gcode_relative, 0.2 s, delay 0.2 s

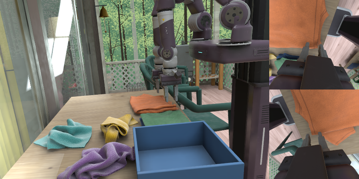R 307 -123 49, 1 0 -100, 100 -5 1, 29. L 292 66 56, -1 1 -100, -100 0 1, 35. Base. Camera 500 1023 373, -3 -97 -26, -100 5 -8

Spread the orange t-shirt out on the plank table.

T1 G91 G1 X0.0 Y0.4 Z-9.9 A-0.1 B-0.9 C0.2 S29.1
T2 G91 G1 X-3.6 Y-0.5 Z-10.8 A-0.2 B-0.3 C0.5 S34.6
